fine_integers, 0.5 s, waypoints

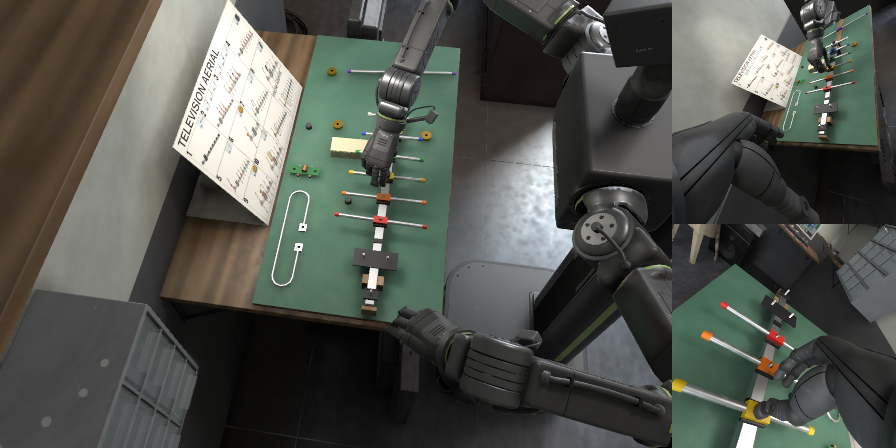R 452 -22 84, 0 -1 -100, 26 96 -1, 20, tips 12 23 104, 20 56 105, 6 56 105, -9 34 56, -18 33 50. L 343 419 302, 0 0 -100, -70 72 0, 81, tips 13 10 103, 18 -89 104, 3 -90 105, -11 -90 102, -24 -88 86. Base. Camera 419 700 1122, 10 -49 -87, -99 -16 -2
45218,-2164,8389,4169,31118,-85,1985,1234,2327,10412,1965,5552,10503,565,5592,10486,-874,3372,5571,-1795,3303,5003,34315,41870,30235,11791,-29104,-18,8060,1265,1036,10330,1771,-8905,10425,334,-8954,10525,-1053,-9011,10210,-2365,-8788,8574,0,0,0

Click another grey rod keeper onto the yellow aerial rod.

46533,-3161,9425,4312,31168,-26,2129,1268,2268,10460,1966,5519,10500,567,5584,10487,-876,3371,5573,-1768,3314,5007,34483,41912,30176,11787,-29099,-32,8060,1266,1035,10330,1773,-8904,10425,333,-8953,10525,-1053,-9011,10210,-2366,-8788,8574,-12,14,2
